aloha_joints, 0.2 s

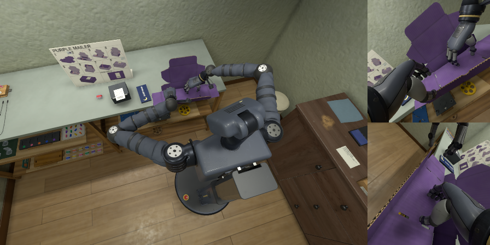R joints 101 23 -123 80 -43 34 122, 579 -26 818, 9 0 -100, 7 100 1, 60, tips 15 9 125, 21 84 125, 4 85 125, -12 86 122, -28 88 109. L joints 73 53 -79 132 31 -75 76, 510 132 898, 27 -10 -96, -95 12 -28, 45, tips 15 -19 124, 21 -77 125, 4 -80 125, -13 -77 122, -27 -79 109. Torso joints 589. Base. Camera -113 254 1810, 42 -14 -90, -27 -96 2
[1.279, 0.923, -1.383, 2.304, 0.536, -1.303, 1.328, 0.47, 0.015, -0.019, 0.124, 0.021, -0.077, 0.125, 0.004, -0.080, 0.125, -0.013, -0.077, 0.122, -0.027, -0.079, 0.109, 1.766, 0.402, -2.139, 1.403, -0.749, 0.600, 2.131, 0.63, 0.015, 0.009, 0.125, 0.021, 0.084, 0.125, 0.004, 0.085, 0.125, -0.012, 0.086, 0.122, -0.028, 0.088, 0.109, 0.589, 0.000, 0.000, 0.000]

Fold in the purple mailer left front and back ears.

[1.259, 1.082, -1.322, 2.201, 0.738, -1.065, 1.218, 0.42, 0.015, -0.022, 0.124, 0.021, -0.075, 0.125, 0.004, -0.077, 0.125, -0.013, -0.076, 0.121, -0.027, -0.077, 0.109, 1.749, 0.394, -2.150, 1.390, -0.755, 0.606, 2.123, 0.66, 0.015, 0.006, 0.125, 0.023, 0.083, 0.126, 0.004, 0.085, 0.125, -0.012, 0.087, 0.122, -0.028, 0.088, 0.109, 0.588, 0.000, 0.000, -0.001]
